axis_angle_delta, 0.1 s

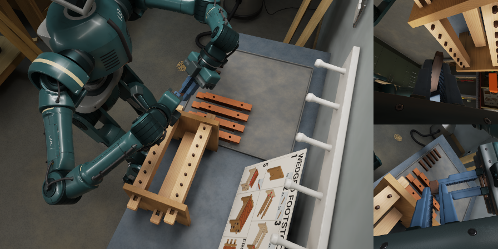R 394 -141 1150, -8 84 -54, 43 52 74, 11. L 407 -105 1126, -43 -51 -74, 77 -64 -1, 13. Base. Camera 663 -594 1863, -24 46 -86, 93 37 -7

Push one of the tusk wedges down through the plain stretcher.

right position: 0.0 0.0 0.0; rotation: -0.64 0.37 0.67 0.1; gripper: 0.0
left position: 0.0 0.0 0.0; gripper: 3.0
base: 0.0 0.0 0.0
